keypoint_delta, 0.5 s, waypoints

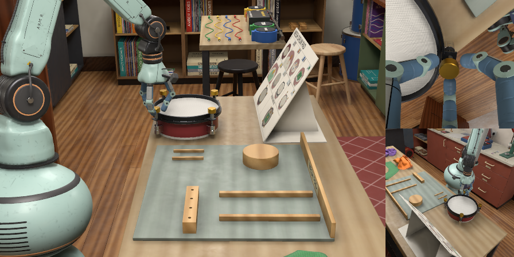R -130 585 1598, 1 100 1, -96 1 -29, 31, tips 0 -24 146, 20 12 146, -20 12 146. Base. Camera 1538, -1 38 93, 100 3 0

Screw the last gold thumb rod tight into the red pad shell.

R500500499490500478510499526t500505500i495497500m505497500 B500500500
